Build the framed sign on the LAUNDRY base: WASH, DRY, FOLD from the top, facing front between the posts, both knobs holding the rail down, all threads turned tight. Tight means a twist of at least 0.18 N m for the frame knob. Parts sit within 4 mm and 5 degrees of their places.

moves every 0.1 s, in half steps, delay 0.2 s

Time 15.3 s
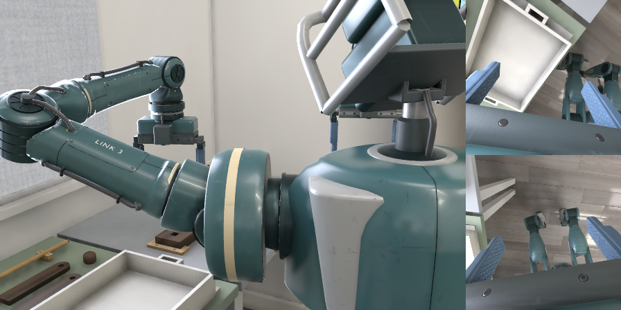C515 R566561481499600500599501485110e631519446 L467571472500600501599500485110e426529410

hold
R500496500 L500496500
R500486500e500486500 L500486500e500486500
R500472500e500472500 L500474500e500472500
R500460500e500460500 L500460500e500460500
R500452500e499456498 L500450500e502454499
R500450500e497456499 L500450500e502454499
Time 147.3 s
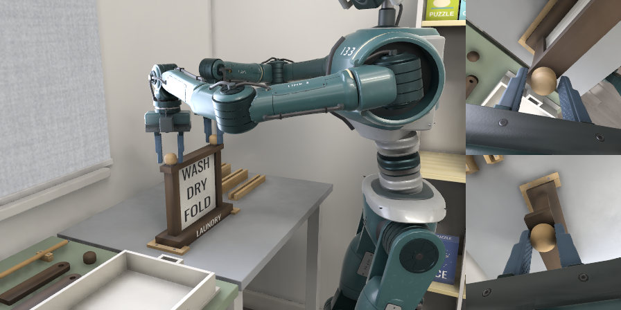C515 R484579587500600500570500428031e537535640 L458578537499600501598500522042e500536475

R500500500501612502500 L500500500500384500500e501504502
R500500500501614502500 L501502502500384500500
R500500500500614500500 L500500500500384500500
R500500500500612500500 L500500500500384500500
R500500500501612502500 L500500500500384500500
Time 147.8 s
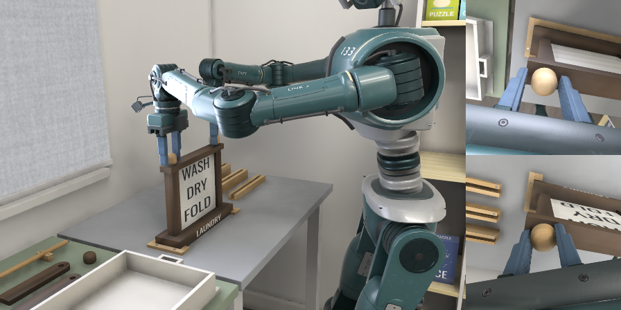C515 R484579587501600500475500403031e536537640 L458578537500600500530500595042e501538477

R500500500501614502500 L500500500500384500500
R500500500500612500500e500502500 L500500500500386500500e503510505
R500500500500612500500 L500500500500384500500
R500500500500614500500 L500500500500384500500
R500500500500614500500 L501500502500384500500
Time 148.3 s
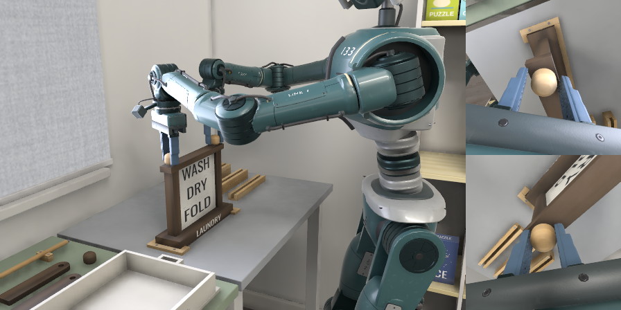C515 R484579587501600500404500471031e537538639 L458578537500600500432500573042e502541478

R500500500500584500500 L500500500498414501500
R500500500500540500500 L500500500498460501500
L500500500500490500500
hold
R500500500500500500512 L500500500500500500460
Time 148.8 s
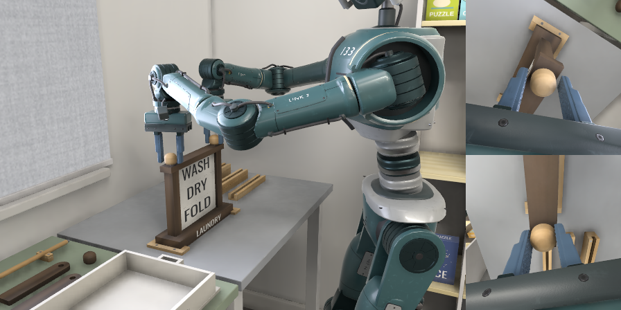C515 R484579587501600500404501529031e537540639 L458578537500600500402500522042e503544480

L500500500500500500460e499494494
L500500500500502500462
hold
hold
R500498500500470500500 L500500500500528500500
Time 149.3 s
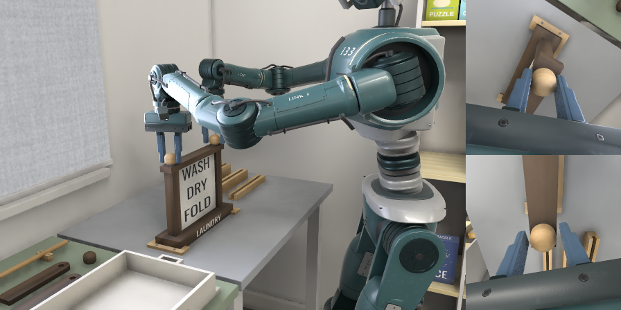C515 R484579587501600500404501529043e537540639 L458578537500600500403500522030e502543479

R500500500500426500500 L500500500500574500500
R500500500500396500500 L500500500500604500500
R500500500500386500500 L500500500500614500500
R500500500500384500500 L500500500500616500500
R500500500500384500500 L500500500502616499500e495482489
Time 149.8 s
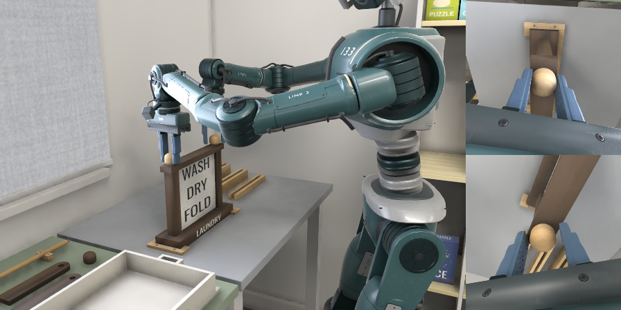C515 R484579587500600500406500465043e536539639 L458578537500600500436500577030e502542478

R500500500500384500500 L500500500502614499500
R500500500499384498500 L502500499500614500500
R500500500499386498500 L502500499500616500500
R500500500500386500500 L499500498499616498500
R500500500500384500500 L499500498499616498500
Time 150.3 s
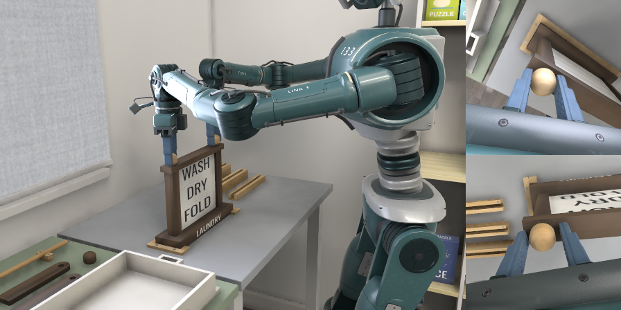C515 R484579587501600500484500401043e536537640 L458579537499600500535500594030e501538476

R500500500500384500500 L500500500499616498500
R500500500500384500500 L502500499499616498500e498486497
R500500500500384500500 L502500499499614498500
R500500500499386498500 L502500499499614498500
R500500500499386498500 L500500500499616498500
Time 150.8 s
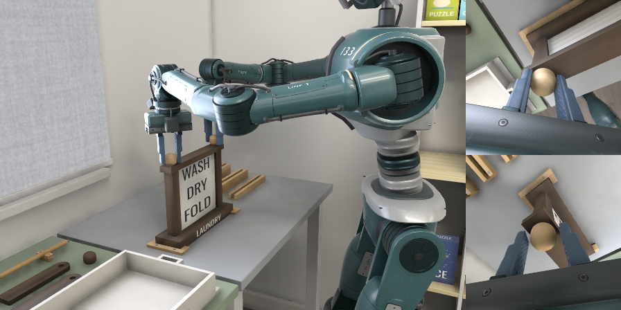C515 R484579587500600500578500437043e536535640 L458579537499600501599500516030e500535475

R500500500500384500500 L500500500499616498500
R500500500500384500500 L502500499499616498500e500488496
R500500500500384500500 L501500497500616500500
R500500500500386500500 L501500497499616498500
R500500500500384500500 L500500500499616498500
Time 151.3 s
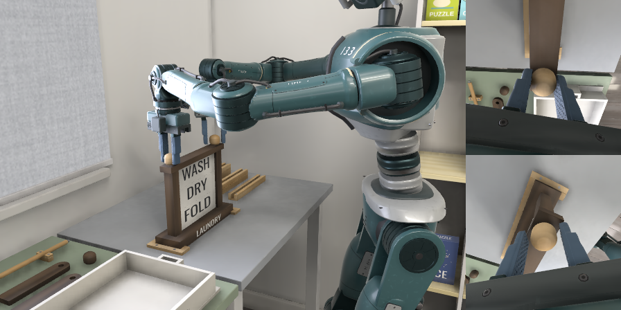C515 R484579587500600500593500536043e536533640 L458579537499600501563501423030e500533474

R500500500499384498500 L500500500499616498500
R500500500499384498500 L502500499499614498500e498488501
R500500500500386500500 L502500499498614501500
R500500500500414500500 L501500497498586501500
R500500500500460500500 L499500498499542498500
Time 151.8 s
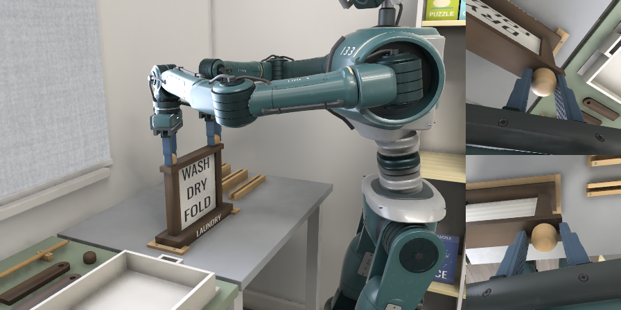C515 R484579587500600500515500599043e537532641 L458579537500600501465501406030e500531474

R500500500500490500500
hold
R500500500500500500460 L500500500498500501512
R500500500500500500460
R500500500500500500462
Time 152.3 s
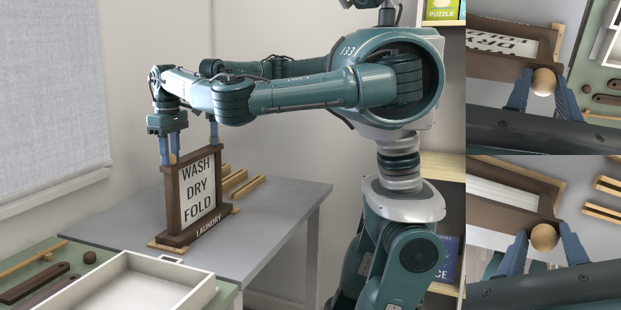C515 R484579587500600500497500600038e537532641 L458579537500600501448501415035e500531474

hold
hold
R500500500500530500500 L500500500500470500500
R500500500500576500500 L500500500500424500500
R500500500500606500500 L500500500500394500500
